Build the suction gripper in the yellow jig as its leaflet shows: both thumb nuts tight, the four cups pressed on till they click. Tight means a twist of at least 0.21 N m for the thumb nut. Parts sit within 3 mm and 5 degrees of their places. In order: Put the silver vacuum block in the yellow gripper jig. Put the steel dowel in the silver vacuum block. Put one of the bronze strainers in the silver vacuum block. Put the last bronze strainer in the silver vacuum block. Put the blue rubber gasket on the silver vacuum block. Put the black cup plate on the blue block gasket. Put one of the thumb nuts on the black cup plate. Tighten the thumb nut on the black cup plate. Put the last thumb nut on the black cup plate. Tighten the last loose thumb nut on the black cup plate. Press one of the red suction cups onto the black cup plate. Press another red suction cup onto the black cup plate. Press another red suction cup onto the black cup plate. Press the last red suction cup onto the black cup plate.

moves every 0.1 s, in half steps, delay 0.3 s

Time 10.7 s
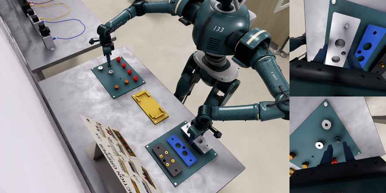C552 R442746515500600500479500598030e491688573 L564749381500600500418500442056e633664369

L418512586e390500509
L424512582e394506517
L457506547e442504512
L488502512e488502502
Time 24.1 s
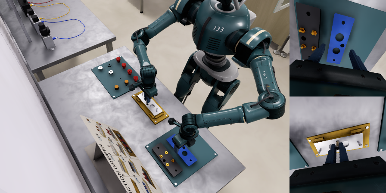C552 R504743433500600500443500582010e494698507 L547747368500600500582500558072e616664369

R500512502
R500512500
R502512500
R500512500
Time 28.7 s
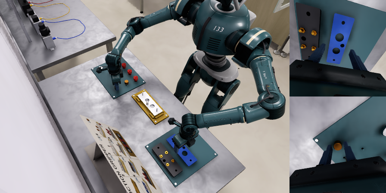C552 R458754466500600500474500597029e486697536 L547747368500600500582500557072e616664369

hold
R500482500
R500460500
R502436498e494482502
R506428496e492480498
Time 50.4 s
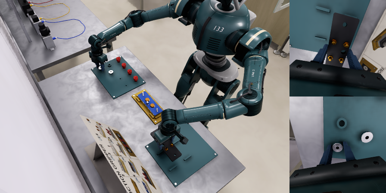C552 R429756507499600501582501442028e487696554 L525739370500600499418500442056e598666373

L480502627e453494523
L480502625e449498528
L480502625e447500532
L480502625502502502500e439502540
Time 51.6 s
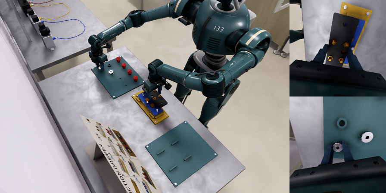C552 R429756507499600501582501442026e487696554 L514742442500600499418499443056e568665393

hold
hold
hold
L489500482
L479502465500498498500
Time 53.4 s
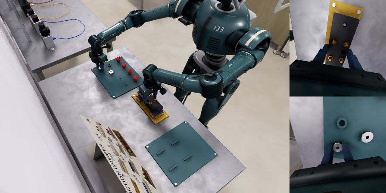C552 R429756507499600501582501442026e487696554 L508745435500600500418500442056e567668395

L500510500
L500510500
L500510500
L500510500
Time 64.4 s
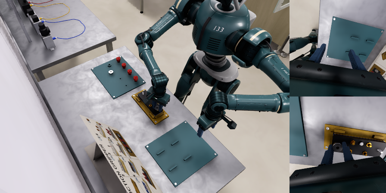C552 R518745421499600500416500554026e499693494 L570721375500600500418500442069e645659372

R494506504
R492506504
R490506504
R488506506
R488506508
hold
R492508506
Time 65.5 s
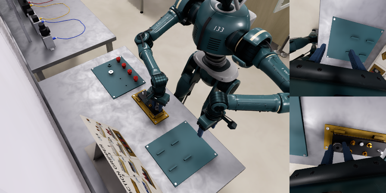C552 R517745421500600499416500554026e499693495 L570721375500600500418500442069e645659372

R500502500500500500500
hold
R502504500500498500500
hold
R500504500
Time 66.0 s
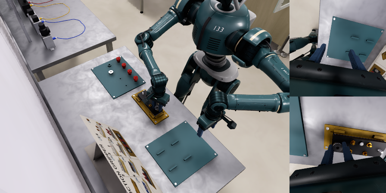C552 R517745421500600500416500555026e499693495 L570721375500600500418500442069e645659372

R500506502
R502506504
R504506506
hold
R504506508
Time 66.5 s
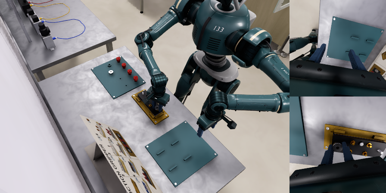C552 R517745421500600500416500554026e499693495 L570721375500600500418500442069e645659372

R506506510
R508506510
hold
R506506506
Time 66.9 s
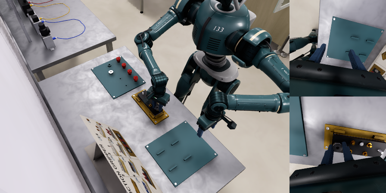C552 R518745421500600499416500554026e499693495 L570721375500600500418500442069e645659372

R504508504504500498500
R502506500
R500506498
hold
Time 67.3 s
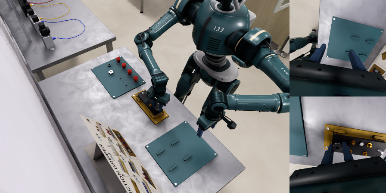C552 R518745421500600499416500554026e499693495 L570721375500600500418500442069e645659372

R498506496
hold
R498506498
R500504500
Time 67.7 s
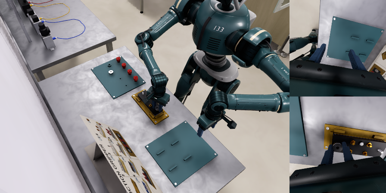C552 R518745421500600500416500554026e499693495 L570721375500600500418500442069e645659372

R500504500500502500500
R502504498
hold
R504506498
R506506496
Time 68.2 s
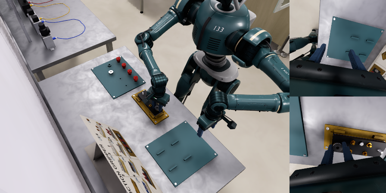C552 R517745421500600500416500555026e499693494 L570721375500600500418500442069e645659372

R508506496
R510504494
R512504494
R500500498500500500500
hold
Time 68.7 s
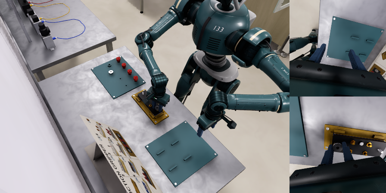C552 R518745421500600500417500555026e500692494 L570721375500600500418500442069e645659372

hold
hold
hold
R502500498500508500500
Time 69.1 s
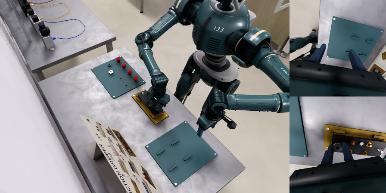C552 R518745421500600501417499555026e500692494 L570721375500600500418500442069e645659372

R502500498500546500500
R502502498500586500500
R500502498500606500500
R500502498500612502500e512524502
R500502498500612502500
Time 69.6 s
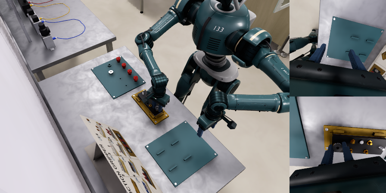C552 R518745421500600501425499566026e500693494 L570721375500600500418500442069e645659372

R500500498500612502500
R500500498500612502500
R500500498500612500500
R500500498500612500500e516526500
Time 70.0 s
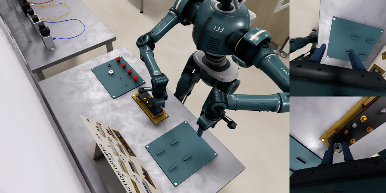C552 R518745421500600501496499600026e502697494 L570721375500600500418500442069e645659372

R500500498500612502500
R500500498500612502500
R502500498500612502500e510510500
R502500498498612502500
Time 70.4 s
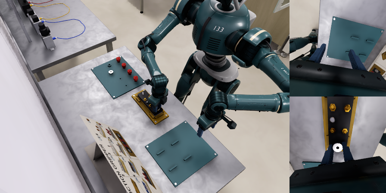C552 R518745421500600501571499571026e504701494 L570721375500600500418500442069e645659372

R502500498498610502500e500502502
R502500498500612500500
R502500498500612500500e498498500
R502500498500610502500e498496500
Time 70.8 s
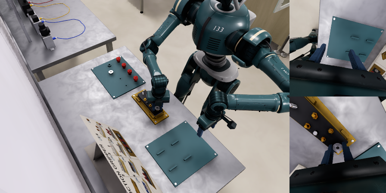C552 R518746421500600501600500495026e507704494 L570721375500600500418500442069e645659372

R502500498500612502500e498496500
R502500498500612502500
R502500498500610502500e500500500
R502500498500610500500
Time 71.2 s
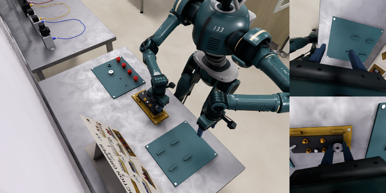C552 R517746421500600501564501423026e506704494 L570721375500600500418500442069e645659372

R502500498500612500500e500498500
R502500498500612500500
R502500498500606500500
R502500498500584500500
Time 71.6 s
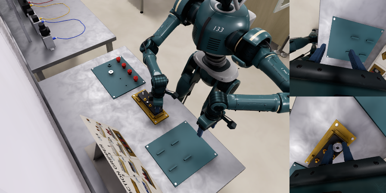C552 R517746421500600501487501401026e507705494 L570721375500600500418500442069e645660372

R502500498500556500514
R502500498500528500510
R500500498500510500500
hold
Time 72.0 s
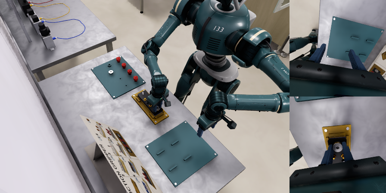C552 R517746421500600501423501436026e509707494 L570721375500600500418500442069e645659372

R500500500500492500500
R500502500500452500500
R500502500500410500500
R500502502500390500500
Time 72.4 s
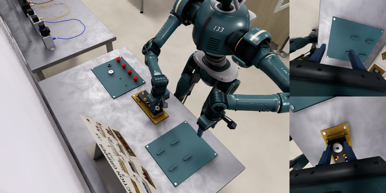C552 R518746421500600501415500447036e509707494 L570721375500600500418500442069e645659372

R500500500500386500500
R500500500500386500500
R500500500500386498500
R500500500500386498500
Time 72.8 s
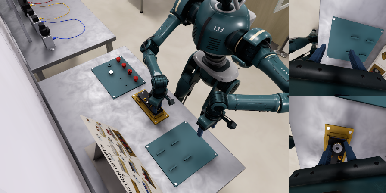C552 R518746421500600501457501410036e506704494 L570721375500600500418500442069e645659372

R500500500500384500500
R500500500500386500500e492484500
R500500500500386498500
R500500500500386498500
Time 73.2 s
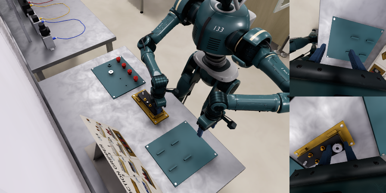C552 R518746421500600501539501408036e503699494 L570721375500600500418500442069e645659372

R498500502500386500500
R500498500500386500500
R500498500500386498500
R500500500500386498500
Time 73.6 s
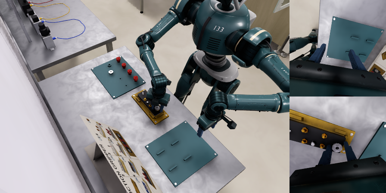C552 R518746421500600501595500470036e501694494 L570721375500600500418500442069e645659372

R500502500500386500500e496490500
R500500500500386500500
R500500500500386498500
R500500500500388498500
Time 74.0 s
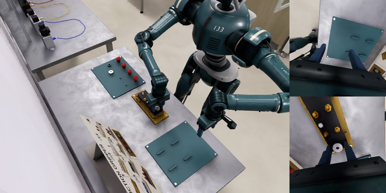C552 R518746421500600501585500552036e499690494 L570721375500600500418500442069e645659372

R500500500500388500500
R500500500500386500500
R500500500500386498500
R500498500500386498500
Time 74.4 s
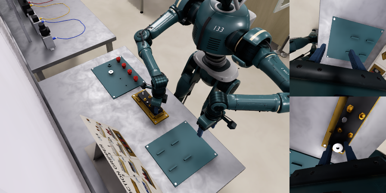C552 R518746421500600501518499598036e498687493 L570721375500600500418500442069e645659372

R500500500500386500500
R500500500500386500500e500496498
R500500500500390500479
R500500500500414500500
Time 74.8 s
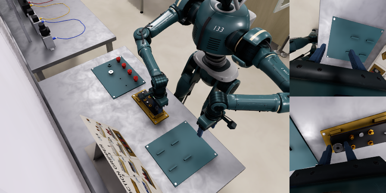C552 R518746421500600501437499578036e497684493 L570721375500600500418500442069e645659372

R500500500500442500500
R502500500500470498500
hold
hold
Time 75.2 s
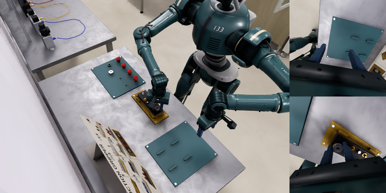C552 R517746421499600500401499513027e497683493 L570721375500600500418500442069e645659372

hold
hold
R502500500500548500500
R502500500500594500500
R502500500500612500500
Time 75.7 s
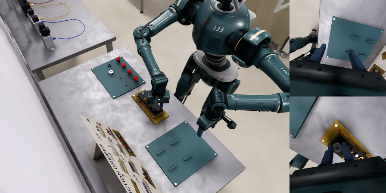C552 R517746421500600500400500499027e497683493 L570721375500600500418500442069e645659372

R502500500500614500500
R502500500500614500500
R502500500500614500500
R502500500502614500500e506518500
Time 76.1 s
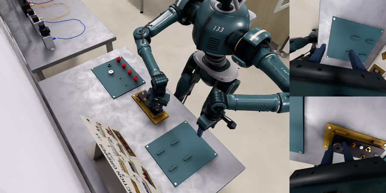C552 R517746421499600500414499551027e497684493 L570721375500600500418500442069e645659372

R502500500502616502500
R502500500500616502500
R502500500500612500500
R502500500500614500500
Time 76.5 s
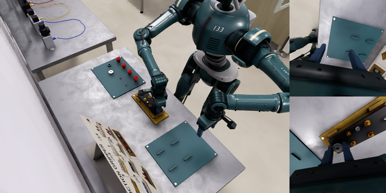C552 R517746421500600501482499598027e498686493 L570721375500600500418500442069e645659372

R502500498500614500500
R502500498500614500500
R502500498500614502500
R500500498500614502500e508522502
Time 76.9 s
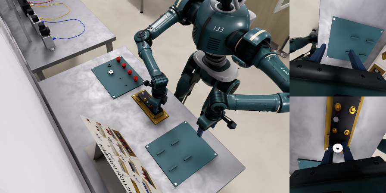C552 R518746421499600501562500578027e499689494 L570721375500600500418500442069e645659372

R500500498500614500500
R500500498500614502500
R502500498500614502500
R502500498500614502500
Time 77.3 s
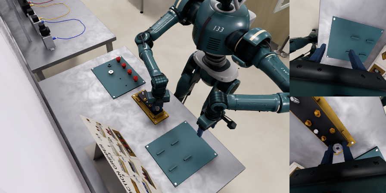C552 R518746421500600501600500505027e500693494 L570721375500600500418500442069e645659372

R500500498500612502500
R500500498500614502500e514524500
R500500498500614502500
R500498498500614502500
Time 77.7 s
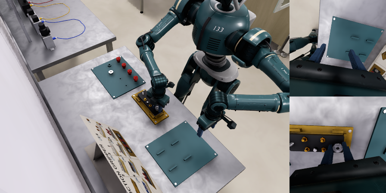C552 R518746421500600501570501428027e502697494 L570721375500600500418500442069e645659372

R500498498500614502500
R500498498500614502500
R500498498500608500500
R500498498500584500500
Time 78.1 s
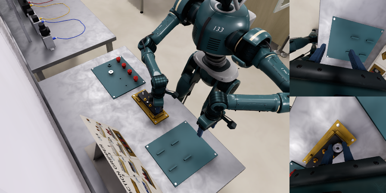C552 R518746421500600501493501400027e504702494 L570721375500600500418500442069e645660372

R500498498500558500515e516516498
R500498498500530500509
hold
hold
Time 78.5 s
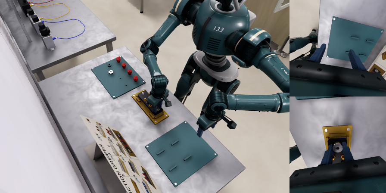C552 R518746421500600501426500433027e507706494 L570721375500600500418500442069e645660372

R500502500500492500500
R500500500500452500500
R500500500500410500500
R500500500500390500500
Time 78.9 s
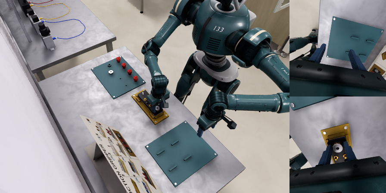C552 R518746421500600501418501443036e509707494 L570721375500600500418500442069e645659372

R500500500500386500500
R500500500500386498500
R500500500500386498500
R500500500500386498500
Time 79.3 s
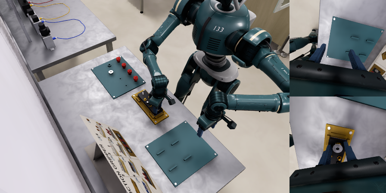C552 R518746421500600501460501408036e506703494 L570721375500600500418500442069e645659372

R500500500500386500500
R498500502500386500500e492486500
R500500502500386498500
R500500500500386498500
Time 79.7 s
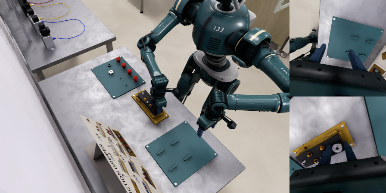C552 R518746421500600501543501410036e502698494 L570721375500600500418500442069e645659372

R500500500500386500500
R500500500500386500500
R500500500500386498500
R500498500500386498500
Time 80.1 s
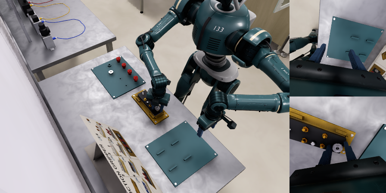C552 R518746421500600501596500473036e501694494 L570721375500600500418500442069e645659372

R500500500500386498500
R500500500500386498500
R500500500500386500500e498492500
R500500500500386500500
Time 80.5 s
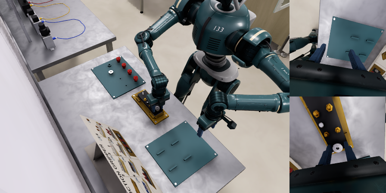C552 R518746421500600501584500555036e499690494 L570721375500600500418500442069e645659372

R500500500500386498500
R500500500500386498500
R500500500500386500500
R500500500500386500500
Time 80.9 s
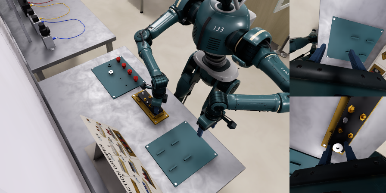C552 R518746421499600501514499599036e498687493 L570721375500600500418500442069e645659372

R500500500500386498500
R500500500500386498500
R500500500500390500479
R500500500500414500500
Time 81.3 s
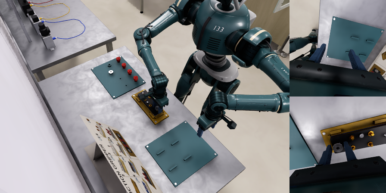C552 R518746421499600501434499575036e497684493 L570721375500600500418500442069e645659372

R500500500500442500500
R502500500500470500500
hold
hold
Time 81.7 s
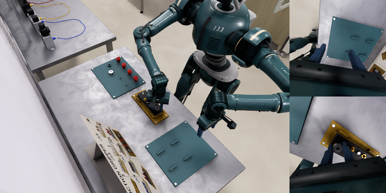C552 R517746421499600501400499509027e497682493 L570721375500600500418500442069e645659372

R500500500500548500500e502512500
R500500500500596500500
R500500500500614500500
R500500500500614500500
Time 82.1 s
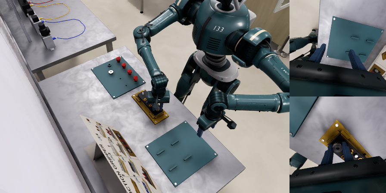C552 R518746421499600500400499495026e497682493 L570721375500600500418500442069e645659372

R500500500500614500500
R500500500500614502500
R500500500500614502500
R500500500500614500500
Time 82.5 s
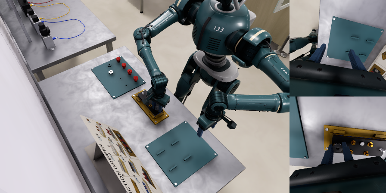C552 R518746421500600501425499567026e497684493 L570721375500600500418500442069e645659372

R500500500500614500500
R500500500500614500500
R502500500500616500500e508522498
R502500500502616502500
